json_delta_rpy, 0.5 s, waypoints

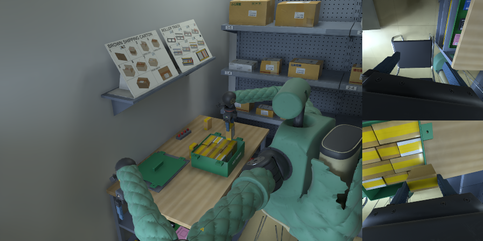R 597 -281 216, 4 -14 -99, 25 -96 14, 69. L 473 606 223, 0 0 -100, 0 -100 0, 110. Base. Camera -370 1120 1103, 64 -63 -44, -72 -69 -5

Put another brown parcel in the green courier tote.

{"right": {"position": {"x": -70.2, "y": 11.8, "z": -1.5}, "rotation": {"roll": -1.0, "pitch": -0.3, "yaw": -2.8}, "grip": 0.52}, "left": {"position": {"x": 0.5, "y": 0.0, "z": 0.1}, "rotation": {"roll": 0.1, "pitch": -0.1, "yaw": 0.0}}, "base": {"forward": 0.1, "left": 0.5, "turn_left": 0.0}}
